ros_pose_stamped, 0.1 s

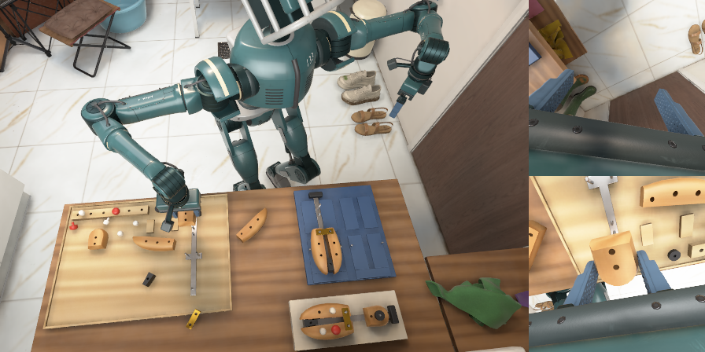R 274 -456 894, -1 -1 -100, -43 -90 1, 53. L 317 322 981, -1 0 -100, -39 92 0, 110. Base. Camera 666 -434 1756, -39 25 -89, 51 86 2
right_pose: {position: {x: 0.2740, y: -0.4556, z: 0.8940}, orientation: {x: 0.975, y: -0.221, z: -0.006, w: 0.004}}
right_gripper: {position: 0.0531}
left_pose: {position: {x: 0.3174, y: 0.3215, z: 0.9807}, orientation: {x: 0.199, y: -0.980, z: 0.000, w: 0.004}}
left_gripper: {position: 0.1100}
base: {forward: 0.0000, left: 0.0000, turn_left: 0.000}

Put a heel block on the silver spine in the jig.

right_pose: {position: {x: 0.3005, y: -0.3934, z: 0.8930}, orientation: {x: 0.975, y: -0.221, z: -0.007, w: 0.002}}
right_gripper: {position: 0.0437}
left_pose: {position: {x: 0.3175, y: 0.3216, z: 0.9807}, orientation: {x: 0.199, y: -0.980, z: 0.000, w: 0.004}}
base: {forward: -0.0001, left: -0.0002, turn_left: 0.000}
